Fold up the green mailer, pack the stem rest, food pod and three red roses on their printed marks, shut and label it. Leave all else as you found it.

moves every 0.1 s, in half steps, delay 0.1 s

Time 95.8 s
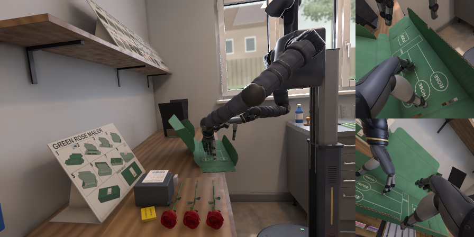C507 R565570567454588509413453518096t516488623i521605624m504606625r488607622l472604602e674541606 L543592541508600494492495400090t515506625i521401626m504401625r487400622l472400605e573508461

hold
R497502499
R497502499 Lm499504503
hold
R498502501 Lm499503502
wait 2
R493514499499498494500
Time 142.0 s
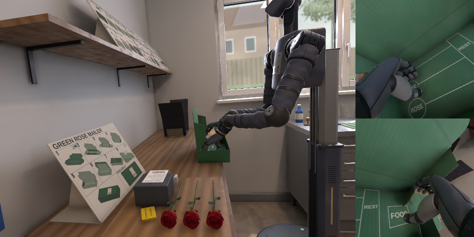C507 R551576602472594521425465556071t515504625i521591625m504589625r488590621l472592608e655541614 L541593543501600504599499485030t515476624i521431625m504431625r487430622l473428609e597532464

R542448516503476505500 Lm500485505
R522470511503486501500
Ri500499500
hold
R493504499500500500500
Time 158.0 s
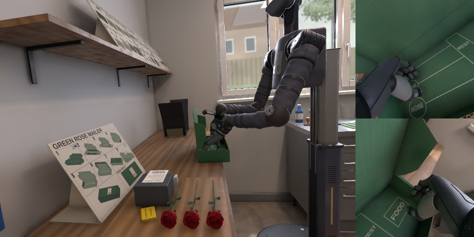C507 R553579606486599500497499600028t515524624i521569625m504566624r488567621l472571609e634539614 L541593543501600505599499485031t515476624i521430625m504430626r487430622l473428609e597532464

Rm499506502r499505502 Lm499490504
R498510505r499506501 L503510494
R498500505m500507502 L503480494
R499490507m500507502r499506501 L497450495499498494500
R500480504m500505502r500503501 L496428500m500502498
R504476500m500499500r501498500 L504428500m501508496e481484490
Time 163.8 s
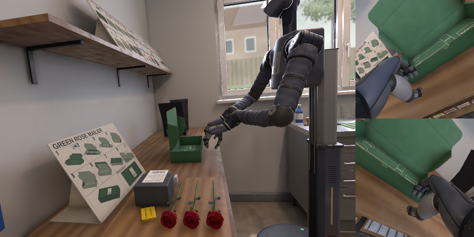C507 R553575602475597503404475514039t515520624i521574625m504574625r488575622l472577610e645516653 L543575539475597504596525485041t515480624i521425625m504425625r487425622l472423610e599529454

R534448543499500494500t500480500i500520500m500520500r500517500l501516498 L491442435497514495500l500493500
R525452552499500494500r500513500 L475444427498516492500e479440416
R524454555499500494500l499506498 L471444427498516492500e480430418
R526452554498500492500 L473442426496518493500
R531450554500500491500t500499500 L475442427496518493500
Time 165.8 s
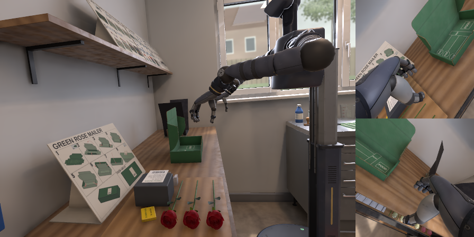C507 R574539641491600501401491514080t515499624i521594625m504594625r488594622l472595607e664454674 L527533485494600504584508446055t515488624i521419625m504419625r487418622l472416610e602481409

hold
L500500500
hold
hold
R500504500 L502502499
R500514500e503518501 L500512500e497508499
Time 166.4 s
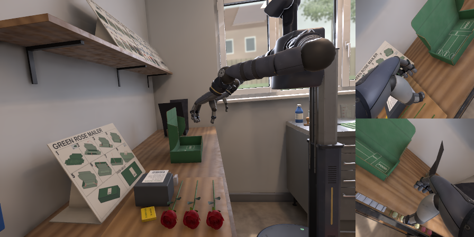C507 R575539641492600501401491514080t515499624i521594625m504594625r488594622l472595607e664455674 L527533485494600504584508446055t515488624i521419625m504419625r487418622l472416610e602481409

R500526500e503532501 L500528500e497524499
R500538500e502540499 L500538500e498538501
R500548500e498546501 L500548500e500544500
R500554500e498550501 L500554500e499548503
R500546500e498546501 L500548500e498544501
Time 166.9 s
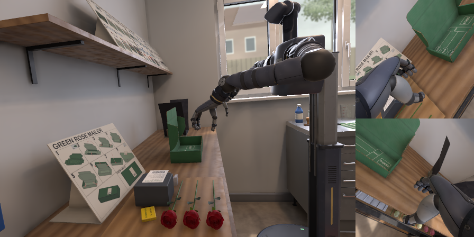C507 R575551641492600501401492514080t515499624i521594625m504594625r488594622l472595607e664466674 L527545485494600504584508446055t515488624i521419625m504419625r487418622l472416610e602491409

R500542500e500542500 L500542500e498542501
R502544499e500544500 L500542500e500544500
R502542499e500542500 L500540500e500544500
R500542500e500542500 L500542500e500544500
R500542500e500544500 L500544500e500544500
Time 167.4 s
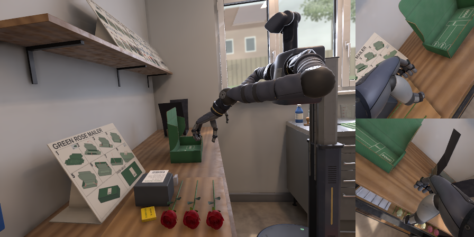C507 R575563641492600501401491514080t515499624i521594625m504594625r488594622l472595607e664478674 L527557485494600504584508446055t515488624i521419625m504419625r487418622l472416610e602503409

R500540500e500542500 L500542500e500542500
R500536500e500538500 L500536500e500540500
R500528500e502532499 L502528499e500536500
R500514500e502518499 L502516499e498522501
L500504500
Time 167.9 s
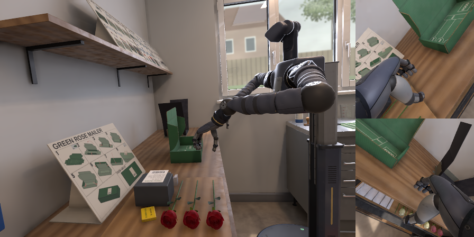C507 R574571641491600501401491514080t515499624i521594625m504594625r488594622l472595607e665487674 L527566485494600504584508446055t515488624i521419625m504419625r487418622l472416610e602513409

hold
hold
hold
R500502500
B505500500
B516500500
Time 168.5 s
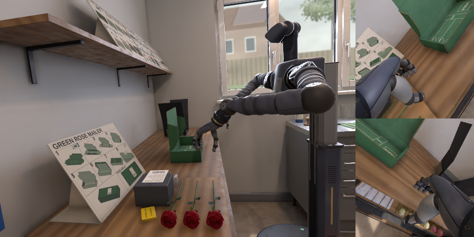C507 R574571641491600501401491514080t515499624i521594625m504594625r488594622l472595607e664487674 L526565485493600504584508446055t515488624i521419625m504419625r487418622l472416610e601513409

B531500501
L491506500499500498500 B543500501
B551500501
L494504501 B555500501
B553500501
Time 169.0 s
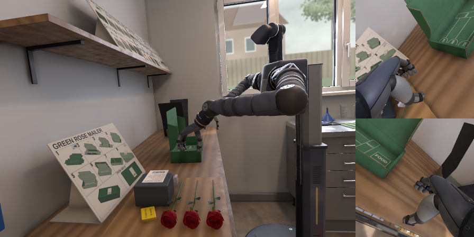C507 R550572644492600501401492514080t515499624i521594625m504594625r488594622l472595607e640487677 L502566488494600504584507446055t515488624i521419625m504419625r487418622l472416610e578513412

B545500500
B534500500
B520500500
hold
hold
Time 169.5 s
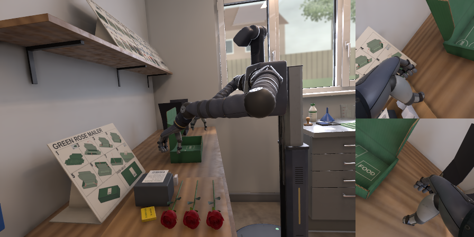C507 R534572647492600501401492514080t515499624i521594625m504594625r488594622l472595607e624487679 L487566490494600504584507446055t515488624i521419625m504419625r487418622l472416610e562513414

hold
hold
hold
hold
Lt500502501i501497501m500499500r500501500
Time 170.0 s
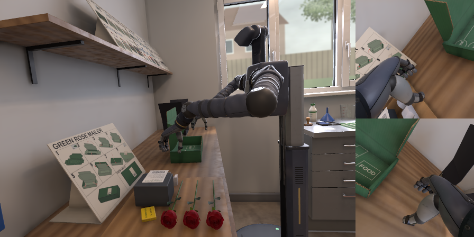C507 R534572647492600501401492514080t515499624i521594625m504594625r488594622l472595607e625487679 L487566490494600504584507446055t515488624i521419625m504419625r487418622l472416610e563513414

Lt500509501i501489501m500493501r500512497l501505500
Lt500517501i502485501m501484501r501534479l504527494
Lt500520498i502480498m502479500r502539459l506541476
Lt500515498m502482499r503525454l506537455
Lt500508498r502509469l502517459
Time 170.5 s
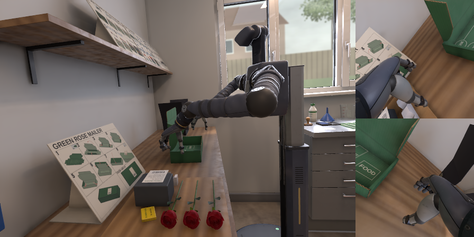C507 R535572647492600501401492514080t515499624i521594625m504594625r488594622l472595607e625487679 L487566490494600504584507446096t515509624i523396625m506398626r489459583l478459586e563513414

Lr501502488l500503475
Lr500500497l500499492
Lr500500495l501500497
hold
Lr500500498
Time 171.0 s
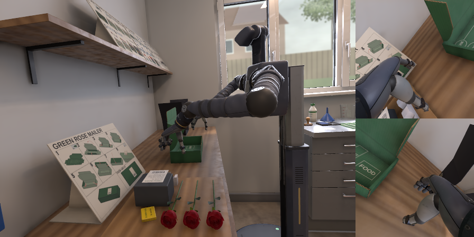C507 R535571647492600501401491514080t515499624i521594625m504594625r488594622l472595607e625487679 L487566490494600504584507446096t515512623i523394624m506394625r490460567l479461560e563513414

L501500497500502500500t500497501i500506501m500504500r500500499
L502502487496514500500t500489501i500514501m500512500
L503504476493526499500t500489501i500514501m500512500
L503504471490532498500t500488500i500511500m500512500
L504504469490534498500t500489500i500511500m500512500
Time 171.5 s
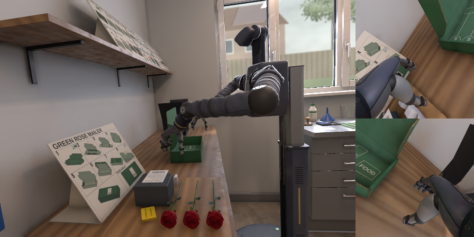C507 R535571647492600501401491514080t515499624i521594625m504594625r488594622l472595607e625487679 L488566486495600500573504432077t515500624i523410626m506406625r490460566l479461560e564511413

L504504469491534500500t500488500i500511500m500512500
L504504469491534500500t500487500i500511500m500512500
L505504470490534498500t500490500i500504500m500505500
L505504470490534498500t500497500i500503500m500505500
L504504473491534500500t500497500m500503500
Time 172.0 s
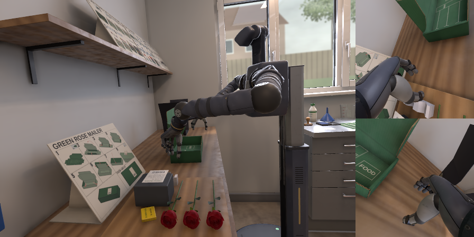C507 R535571647492600501401491514080t515499624i521594625m504594625r488594622l472595607e625487679 L489568477495600493548496412049t515484624i523422626m506420625r490460566l479461560e565509412

L502506474491532500500t500494499i500505499m500504499r500500499l500500499
L501508477491528500500t500499500i500501500m500502500r499500500l500499500
L501508479493526499500t501492499i500504499m500505499r500500499l500500499
L500508482493524499500t500502500i500498500m500500501r500500501l500500501
L500508482493524499500
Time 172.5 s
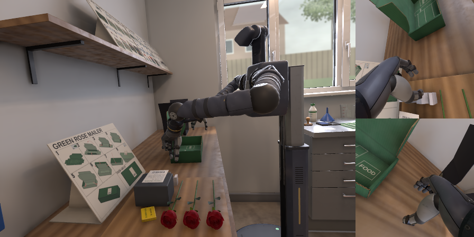C507 R535571647492600501401491514080t515499624i521594625m504594625r488594622l472595607e625487679 L490570471492599487522489403038t515479624i523426625m506426625r490460566l479461559e563510413

L500510482493524499500
L500510482493522499500m500499500
L500508482493522499500r500500499
L500508482493524499500
L500508482493524499500
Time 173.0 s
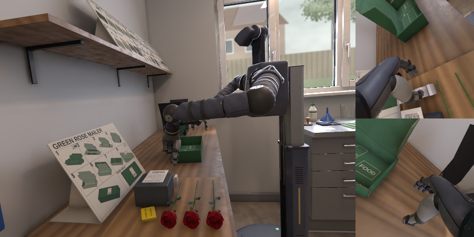C507 R535571647492600501401491514080t515499624i521594625m504594625r488594622l472595607e625487679 L489572465489598483500483402044t515483624i523423625m506424625r490460566l479461560e561511415

L501508484493522499500
L499504489496514500500
hold
hold
hold
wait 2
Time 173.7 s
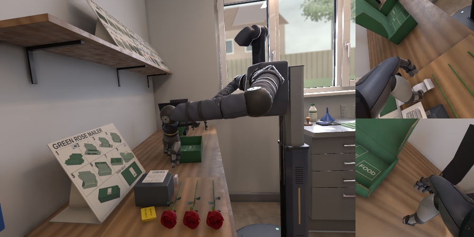C507 R535571647492600501401491514080t515499624i521594625m504594625r488594622l472595607e625487679 L489573463487597481489479403045t515483624i523423625m506424625r490460566l479461560e559512416

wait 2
L499518498498502501500
L497538495497502504500
L497542495
L497538495499500503500e499506503
L496532493499500503500e496500502
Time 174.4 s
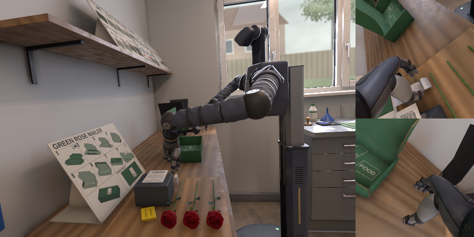C507 R535571646492600501401491514080t515499624i521594625m504594625r488594622l472595607e625487679 L488582462485597480489478403045t515483624i523423625m506424625r490460566l479461560e559514416

L496528493e499508503
L495526496e496508505
L495524496e496506505
L496514497e499506503
hold
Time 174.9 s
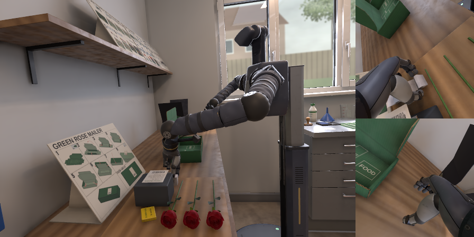C507 R535571646492600501401492514080t515499624i521594625m504594625r488594622l472595607e625487679 L487588460484597480489478403045t515483624i523423625m506424625r490460566l479461560e558516417

L502500499
Lt500496500i500503500m500505500
Lt500495500i500504500
Li500504500m500505500
Lt500496500i500504500m500505500
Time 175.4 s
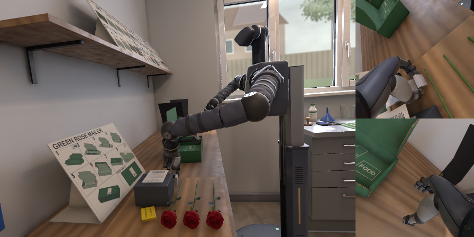C507 R535571647492600501401491514080t515499624i521594625m504594625r488594622l472595607e625487679 L487588460484597480489478403036t515479624i523427625m506429625r490460566l479461560e558516417

L500500500t500497500i501504500m500505500
Lt500497500i501504500m500505500
Lt500501500i500504500m500500499
Li500504500
Lt500499500i500499500m500501499
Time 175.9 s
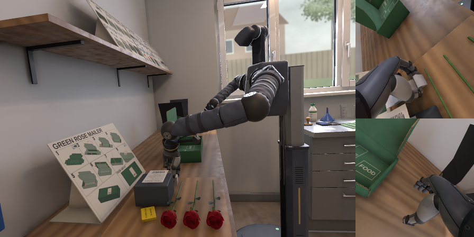C507 R535571647492600501401491514080t515499624i521594625m504594625r488594622l472595607e625487679 L487588460484597480489478403032t515479624i524432625m506431625r490460566l479461560e558516417

Lt501490498i499502499m500506499r500500499l500500499
Lt502481496i499506499m500510498r500500497l501500497
Lt502476493i499511497m499512496
L500498500t502478494r500500497l501499497
L501490502t501478494i499511497m499512495r500500497l501500497
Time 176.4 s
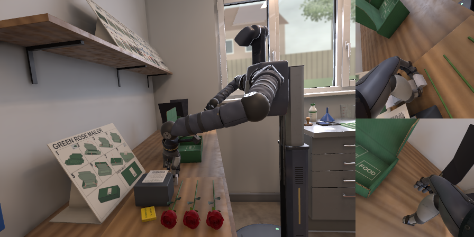C507 R535571647492600501401491514080t515499624i521594625m504594625r488594622l472595607e625487679 L487588460484597480489478403027t515475624i524433625m506433625r490460563l479461557e558516417

L505476504
L513462507r500500497l500500498
L521452509r500500497l500500498
L525446509
L523448509r500499498l500499498
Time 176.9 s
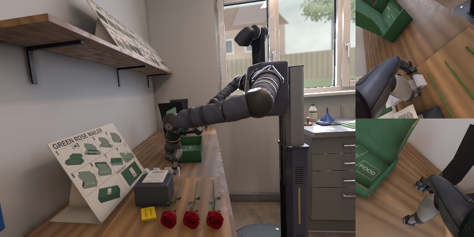C507 R535571647492600501401492514080t515499624i521594625m504594625r488594622l472595607e625487679 L491577462484597479489478403027t515475624i524433625m506434625r490460559l479461553e562511414

L513468504
L505490502
Lr499499499l500499499
hold
L505500504
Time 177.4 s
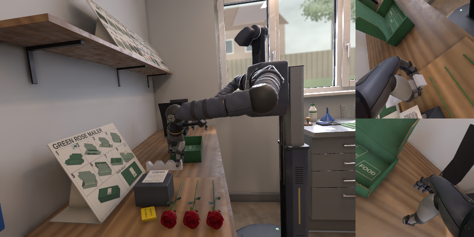C507 R535571646492600501401492514080t515499624i521594625m504594625r488594622l472595607e625487679 L493573463484597480489478403027t515475624i524433625m506434625r490459557l478459552e563510413

L533494532r500499499l500499499
L562488562
L575484574
L576486576
L569492581
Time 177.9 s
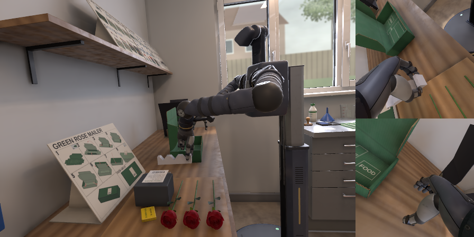C507 R535571647492600501401491514080t515499624i521594625m504594625r488594622l472595607e625487679 L509570479484596479489477403027t515475624i524433625m506434625r490458556l478458551e566508411

L562498587502502499500
L558500589
L556500590500502500500e458524529
L547500595500502500500
L536498599
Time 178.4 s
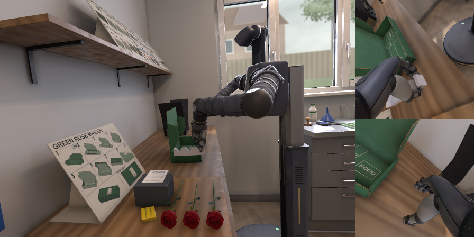C507 R535571646492600501401492514080t515499624i521594625m504594625r488594622l472595607e625487679 L524570504484597480487477403027t515475624i524433625m506434625r490458556l478458551e556515418

L526500601502502499500
L519500605
L515500607500502500500
L515498607
L513498606
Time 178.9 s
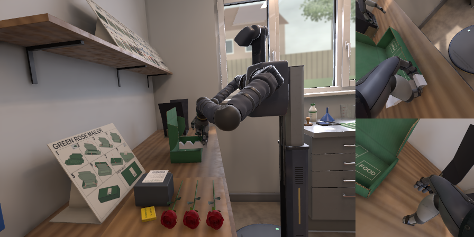C507 R535571647492600501401492514080t515499624i521594625m504594625r488594622l472595607e625487679 L529570533484597480486478404027t515475624i524433625m506434625r490458556l478458551e537528442

L510498605
L506498605500502500500
L504496606
L502496607503502501500e472500607
L502498607
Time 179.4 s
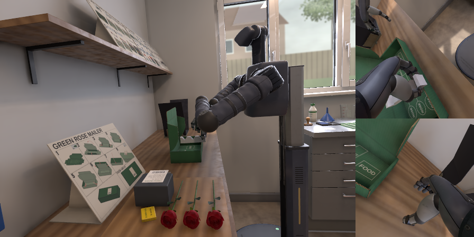C507 R535572647492600501401492514080t515499624i521594625m504594625r488594622l472595607e625487679 L531569566484597480484478404027t515475624i524433625m506434625r490458556l478458551e526532473

L501496606
L500498599
L483510570
L468522537
L474518511
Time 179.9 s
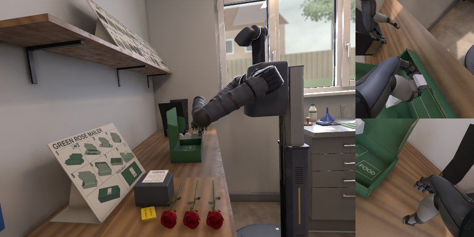C507 R535572647491600501401491514080t515499624i521594625m504594625r488594622l472595607e625487679 L527571586484597480484477404027t515475624i524433625m506434625r490458556l478458551e525531494

hold
hold
hold
L494518505499500503500t502479494i498510497m500513495r500499500
L489538508500498504500
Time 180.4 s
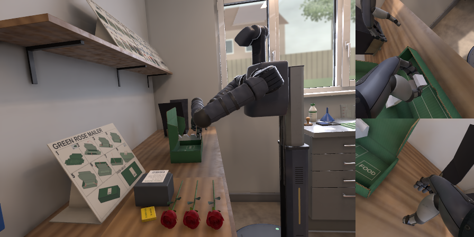C507 R535571647491600501401491514080t515499624i521594625m504594625r488594622l472595607e625487679 L525575586482596480485478404027t515475624i524433625m506434625r490458556l478458551e526532494

L491546505
L498548501
L500542500
L500534500
L500528500
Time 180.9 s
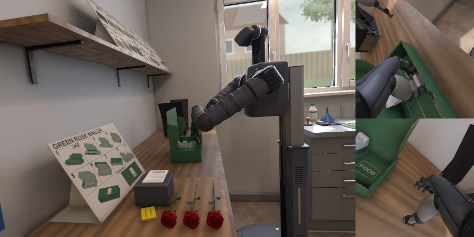C507 R535571647492600501401491514080t515499624i521594625m504594625r488594622l472595607e625487679 L525586587482596481485478404027t515475624i523433625m507434625r490457556l478458551e529537494

L500522500
L502518499
L501516497t502484496i499508498m499510496
L499510498t501494499i500503499m500503499
Lt500501500i500499500m500499500
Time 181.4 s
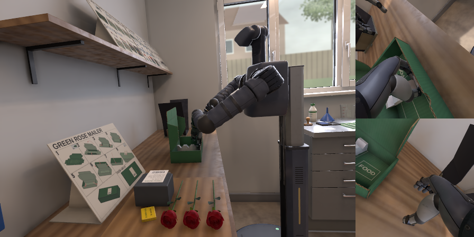C507 R535571647492600501401491514080t515499624i521594625m504594625r488594622l472595607e625487679 L525590587482596481485478404029t515476624i523433625m506433625r490457556l478458551e530539494

Lt500502500i500498500m500498500
Lt500502500i500497500m500497500
Lt500503500i500496500m500496500
Lt500505500i500493500m500493500r500500503l500502504
Lt500503500m500494500r500501504l500501503
Lr500502507l501502506
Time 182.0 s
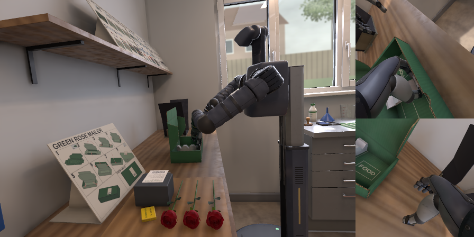C507 R535572647492600501401492514080t515499624i521594625m504594625r488594622l472595607e625487679 L524590587482596481485478404040t515481624i523426625m507427625r490458558l478459553e530539494

Ll500500503
Lr500499503l500500503
Lr500500502l500500502
Lr500500502
Lr500501502
Ll501500501
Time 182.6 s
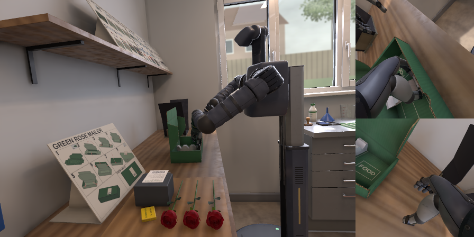C507 R535571647492600501401491514080t515499624i521594625m504594625r488594622l472595607e625487679 L524590587482596481485478404043t515482624i523424625m507424625r490459565l478460558e530539494

L502496499
L502476499
L500452500l500501501
L504434500
L507426496500498500500t500505500i500496500m500495500
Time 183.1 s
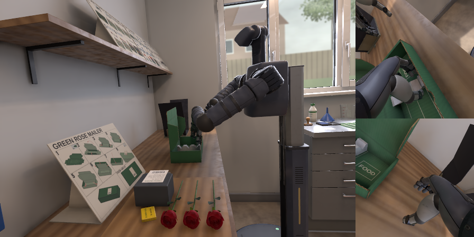C507 R535571647492600501401492514080t515499624i521594625m504594625r488594622l472595607e625487679 L525581587482596481485478404043t515482624i523424625m507424625r490459566l479461560e528536494

L504430478500494500500t500511500i500490500m500489500
L498444454502486499500t500510500
L489468427503478501500e492490429
L479488405503472501500e502498404
L477498397504468500500e512504394
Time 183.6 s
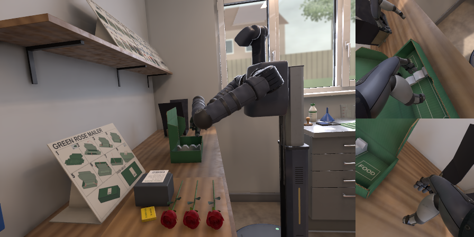C507 R535571647491600501401491514080t515499624i521594625m504594625r488594622l472595607e625487679 L523569571484597480501480402064t515492624i523414625m507414625r490459566l479461560e526532479

L479500396504468500500
L479500396504468500500
L477500397504468500500
L478500398503470501500
L480498397504470503500
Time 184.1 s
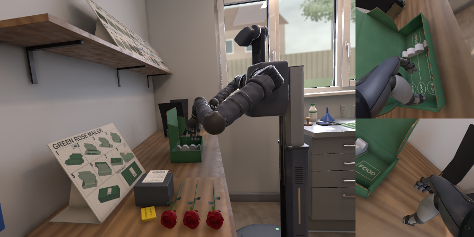C507 R535572647492600501401491514080t515499624i521594625m504594625r488594622l472595607e625487679 L518569542489598481531485406064t515493624i523414625m507414625r490459566l479461560e535532450

L482498397505468502500
L484498396504468500500
L484498396503468501500
L484500396503468501500
L484500396504468500500
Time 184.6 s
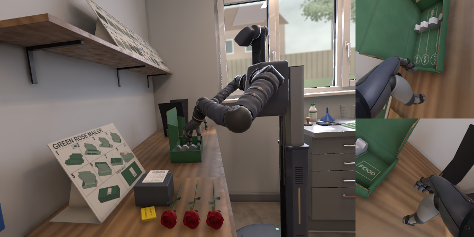C507 R535571647492600501401491514080t515499624i521594625m504594625r488594622l472595607e625487679 L513568510494598484561491422064t515493624i523414625m507414625r490459566l479461560e552524425

L484498396504468500500
L474498399505470502500
L464498401504470503500
L458500402503470501500
L456500403504468500500
